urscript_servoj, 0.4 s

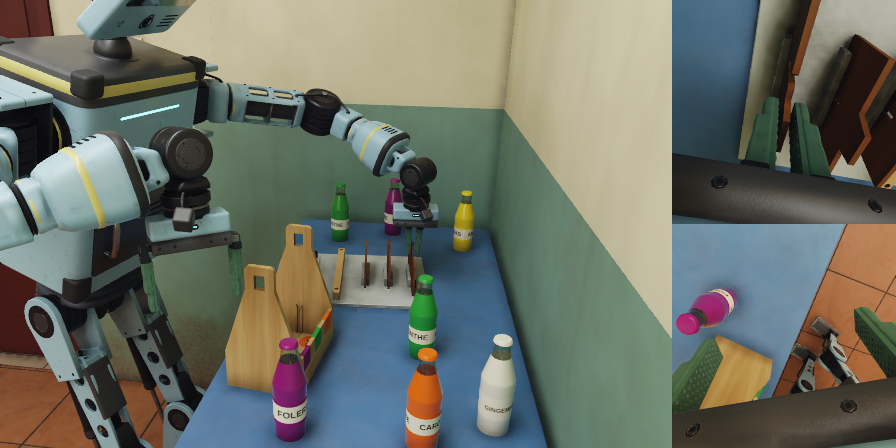R joints 91 58 -69 120 -98 103 -79, 417 -288 294, 9 -8 -99, -67 -74 0, 110. L joints 95 48 -107 62 92 -69 -55, 543 455 100, -3 7 -100, -94 -34 0, 11. Torso joints 492. Base. Camera 902 -921 697, -36 86 -35, 92 39 1
servoj([1.5858, 1.0109, -1.2128, 2.0924, -1.7158, 1.7980, -1.3749]) # right
rq_move(0) # right
servoj([1.6584, 0.8314, -1.8731, 1.0812, 1.6087, -1.2012, -0.9593]) # left
rq_move(229) # left
set_torso([0.492])
set_base([0.000, 0.000, 0.0000])

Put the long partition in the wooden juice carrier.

servoj([1.6677, 0.8378, -1.8711, 1.0926, 1.6067, -1.2107, -0.9553]) # left
rq_move(255) # left
